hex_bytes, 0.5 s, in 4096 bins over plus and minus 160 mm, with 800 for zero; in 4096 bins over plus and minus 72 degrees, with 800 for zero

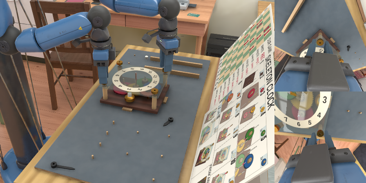R -121 567 929, 0 100 0, 0 0 -100, 31. L 108 568 1014, 0 100 -1, 31 -1 -95, 31. Base. Camera 685, 0 56 83, 100 0 0

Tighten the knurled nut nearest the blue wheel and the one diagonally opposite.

80680189D800800800ACB7FA7FE89680F802800AC7800800800
